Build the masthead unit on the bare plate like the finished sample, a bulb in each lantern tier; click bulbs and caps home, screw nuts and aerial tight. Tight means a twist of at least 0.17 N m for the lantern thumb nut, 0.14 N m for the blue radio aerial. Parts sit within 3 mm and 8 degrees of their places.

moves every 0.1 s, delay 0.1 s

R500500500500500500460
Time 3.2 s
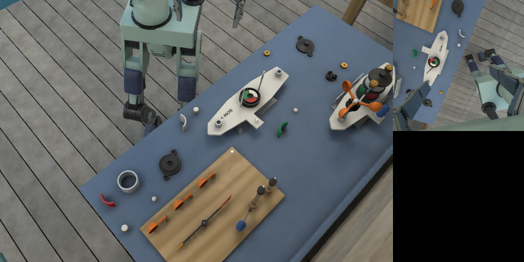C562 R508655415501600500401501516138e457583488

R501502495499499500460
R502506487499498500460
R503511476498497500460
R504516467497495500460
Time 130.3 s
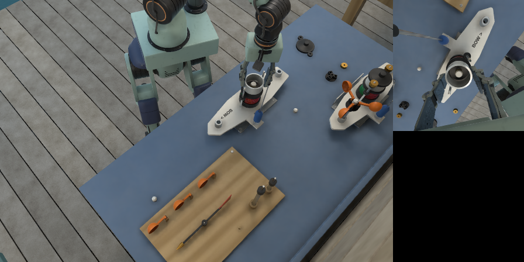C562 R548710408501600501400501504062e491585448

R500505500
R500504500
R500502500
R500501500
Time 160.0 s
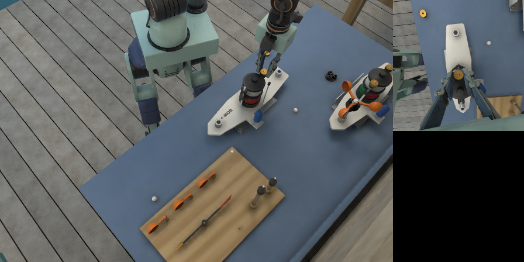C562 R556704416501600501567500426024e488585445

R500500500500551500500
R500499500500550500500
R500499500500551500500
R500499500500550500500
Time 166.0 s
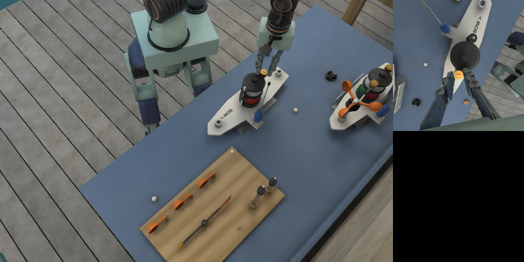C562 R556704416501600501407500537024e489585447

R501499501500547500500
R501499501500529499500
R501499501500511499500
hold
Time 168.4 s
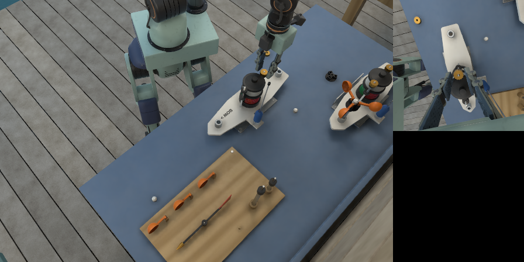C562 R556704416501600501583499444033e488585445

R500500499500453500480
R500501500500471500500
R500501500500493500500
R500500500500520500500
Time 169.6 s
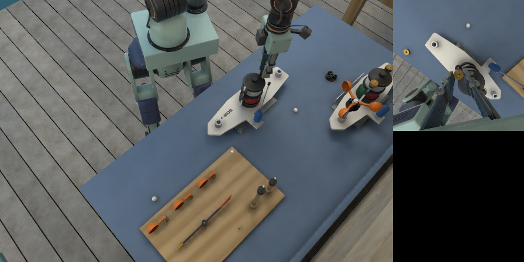C562 R556705416501600501497501400023e489585445

R500500500500551500500
R500499500500551500500
R500499501501550500500
R500499501501551500500
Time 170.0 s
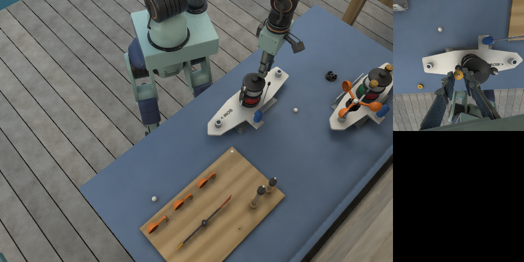C562 R556705416501600501435501424023e489585446

R500499501500550500500
R500499501500550500500
R501499501500550499500
R501499501501550499500
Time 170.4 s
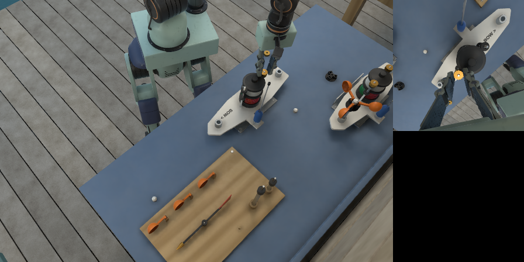C562 R556705416501600501401501490023e489585446

R501499501501551499500
R501499501500551500500
R501499501500548500500
R501499501500530500500
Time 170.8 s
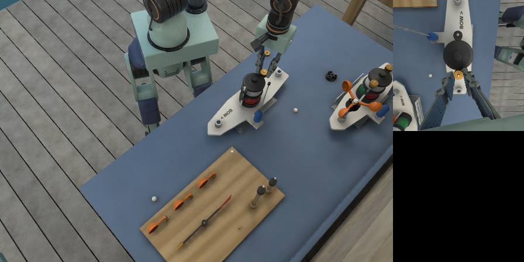C562 R556705416500600501426500568023e490585447

hold
R501499501500501499500
hold
hold
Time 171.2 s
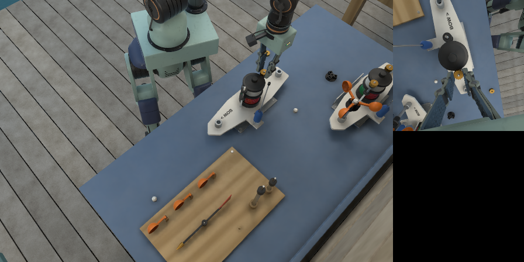C562 R556705416501600501433500574023e490585447

R501499501500478500510
R501499501500457500500
R501499501500449499500
R500500500500448500500
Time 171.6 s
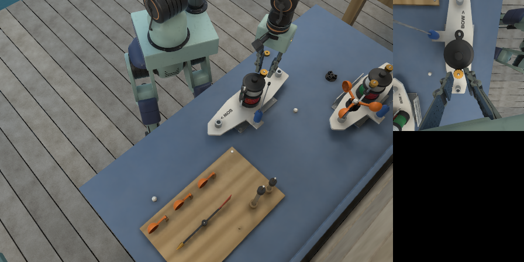C562 R556704416501600501406501533033e489585447

R500500500500449500500
R500500499500450500500
R500500500500450500500
R500500500500449500500
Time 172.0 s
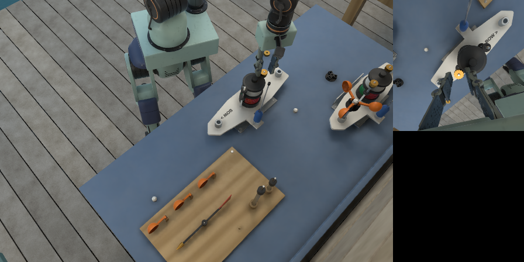C562 R556704416501600501410501457033e489585446

R500500500500450500500
R500500500500450500500
R500500500500449500500
R500500500500450500500
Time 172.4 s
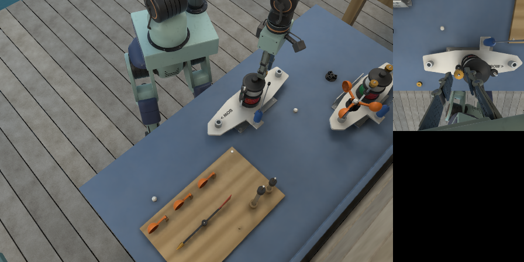C562 R556704416501600501464502407033e489585446

R500500500499449500500
R500500500499450500500
R500500500500450500500
R500501500500450500500
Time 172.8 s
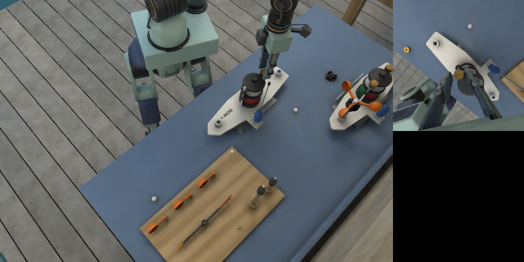C562 R557704416501600501539500408033e489585445

R500501500500450500500
R499500500500449500500
R500500499500449500500
R500500500499453500479
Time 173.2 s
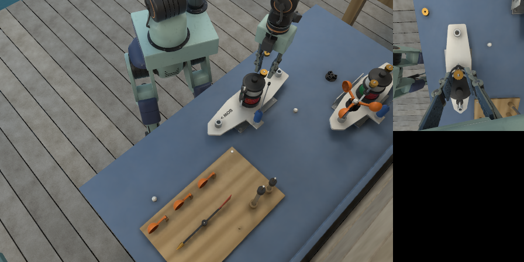C562 R556705416501600501592500461033e488585444

R500500500500470500500
R500500500500493500500
R500500500500520500500
R501500500500541500500
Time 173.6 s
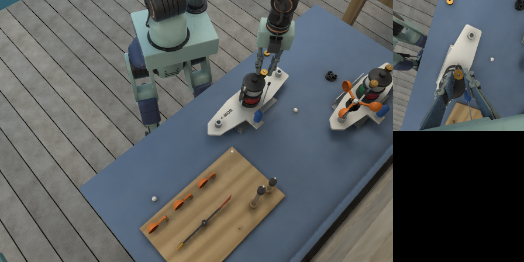C562 R556705416501600501598499481024e488585444

R500500500500549500500
R500500500500550500500
R500500500500551500500
R500500500500551500500
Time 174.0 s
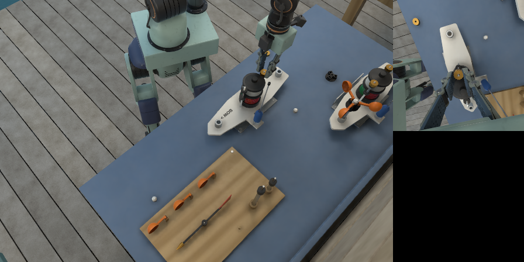C562 R556705416501600501560500420023e489585445

R500500500500551500500
R500500500500551500500
R500500500500550500500
R500500500500551500500
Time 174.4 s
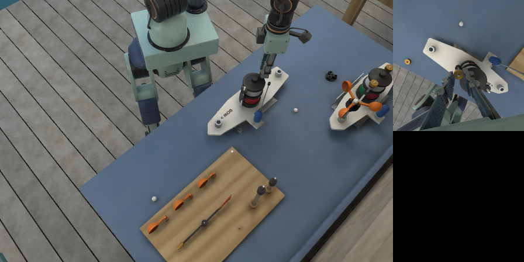C562 R556705416501600501478501402023e489585446

R500499501500551500500
R500499501500550500500
R500499501500550500500
R500499501500550500500
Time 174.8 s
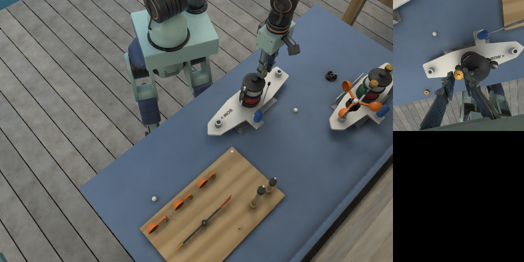C562 R556705416501600501417501445023e489585446

R500499501501551500500
R501499501501550500500
R501499501500551500500
R501499501500551500500
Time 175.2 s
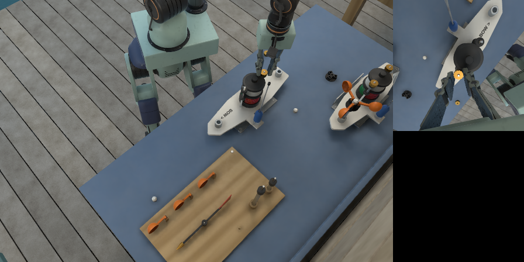C562 R556705416501600501400501509023e490585447

R501499501500551499500
R501499501500548499500
R501499501500529500500
hold
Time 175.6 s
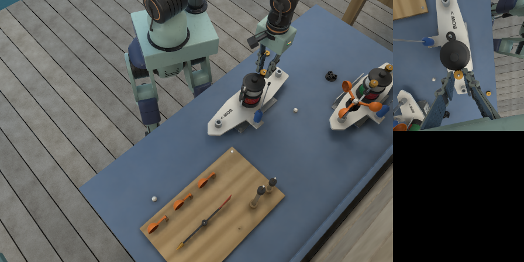C562 R556705416501600501432500573023e490585447

R501499501500501499500
hold
hold
R501499501500500500510
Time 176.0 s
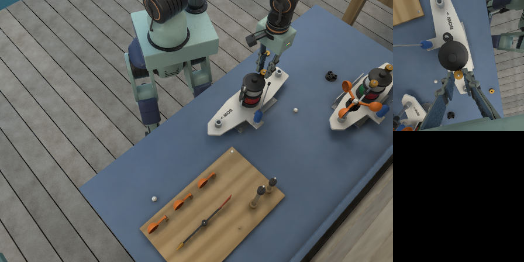C562 R556705416501600501433500574023e490585447

hold
R501498501
hold
hold
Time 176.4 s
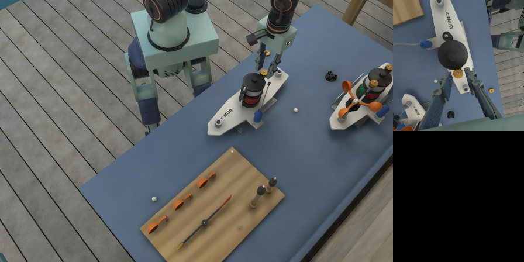C562 R556704416501600501433500574033e490585448

hold
R500494500
R500487501500499500500
R502479507500494500500
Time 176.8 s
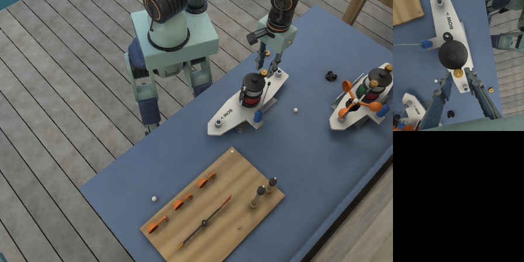C562 R556702416501600501432500574033e488584449

R505477516500489500500
R508486530500485500500
R511498541500483500500
R513507545500482500500
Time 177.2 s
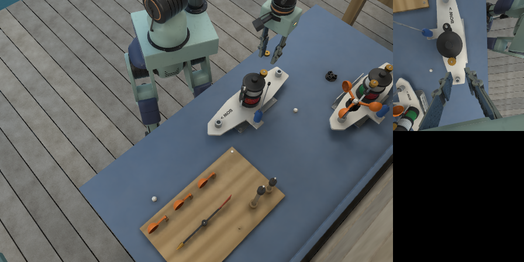C562 R560695428501600500418501558033e485584454

R512513544500482500519
R512517543500482500500
R512519542501483500500e516503491
R512522540501483500500e521505487
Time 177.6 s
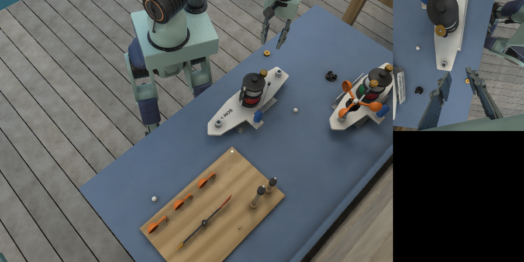C562 R565701445501600500407501537046e489584453

R511525537501483500500
R510530536500482499500
R510534532500482499500
R508538527501482500500
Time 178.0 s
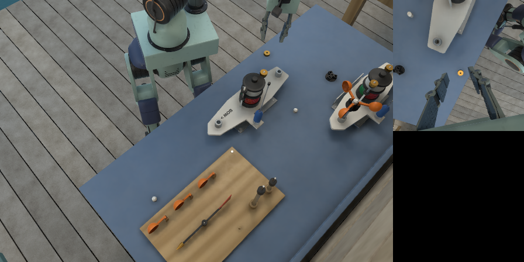C562 R570715463500600500400500507052e504588446

R507540520501483500500
R504539514500484499500
R502533508500487499500
R501526504501490499500
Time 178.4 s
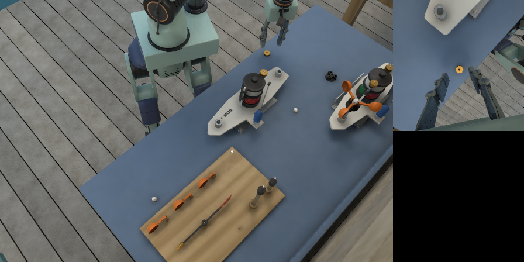C562 R572732470500600500401500484052e520596444

R501518501501494499500
R500509500500497499500
hold
R501499500500500500500
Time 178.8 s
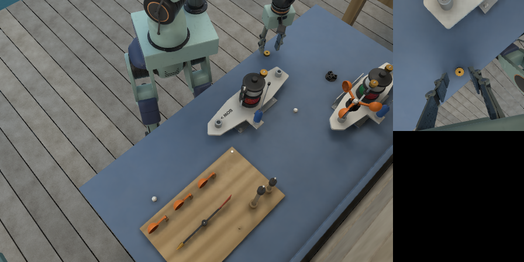C562 R572737470501600501403501478052e523598444

hold
R500500500
R499501500500500500485
R499507500
R498512501500500501500
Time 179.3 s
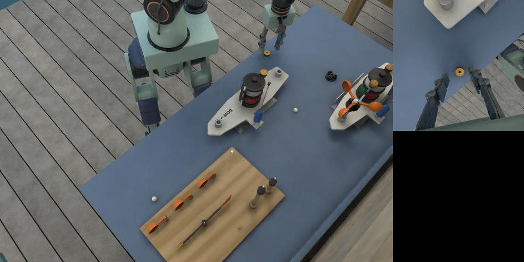C562 R572738470501600501403501478050e524598444

R498510501
R499506501
R500504500
R500505500
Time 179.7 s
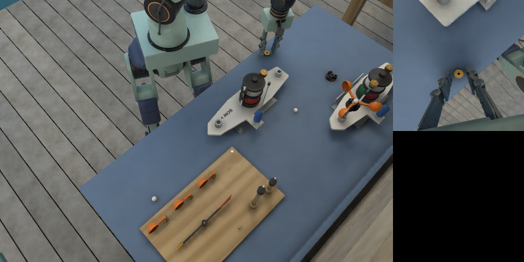C562 R572742471500600501403500478037e527600444

R500504500
R500502500
hold
hold
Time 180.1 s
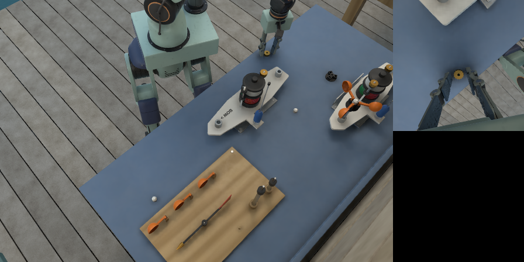C562 R572743471500600501402500478037e528601444

R500500500500500500475
hold
R500501500
hold
hold
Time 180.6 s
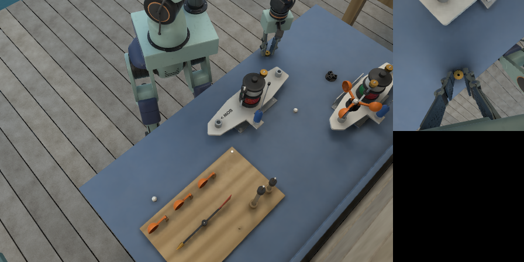C562 R572743471500600501402500478024e528601444

hold
hold
hold
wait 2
R500492500500493500500
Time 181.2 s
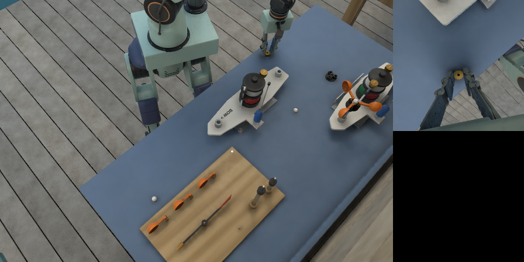C562 R572743471500600501402500478023e528601444

R500481499500485500500
R498470496500477500500
R497463494500471500500e472486484
R495457489500465501500
